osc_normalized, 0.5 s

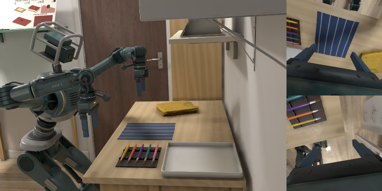R 356 -460 178, 0 0 -100, 0 -100 0, 110. L 482 -7 220, 0 0 -100, 0 100 0, 110. Base. Camera 785 -1604 591, -18 96 -24, 98 17 -6

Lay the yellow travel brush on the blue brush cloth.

[0.000, 0.000, 0.000, 0.000, 0.000, 0.000, -1.00, 0.000, 0.000, 0.000, 0.000, 0.000, 0.000, -1.00, 0.129, -0.061, -0.011]
